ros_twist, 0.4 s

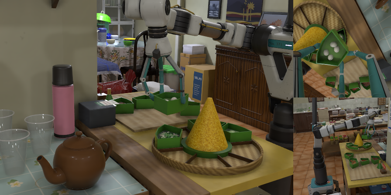R 663 -32 170, -16 -8 -98, 35 -94 2, 72, tips 0 -84 198, 20 9 200, -19 9 199. Base. Camera 1340 881 463, -54 -80 -25, -83 56 3

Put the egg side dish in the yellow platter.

twist: {linear: {x: -0.015, y: 0.241, z: 0.008}, angular: {x: 0.00, y: 0.01, z: -1.39}}
gripper: {position: 0.057}
thumb: {thumb_x: 0.000, thumb_y: 0.000, thumb_z: 0.000}
index: {index_x: 0.000, index_y: 0.000, index_z: 0.000}
middle: {middle_x: 0.000, middle_y: 0.000, middle_z: 0.000}
cmd_vel: {linear: {x: 0.000, y: 0.000}, angular: {z: 0.000}}
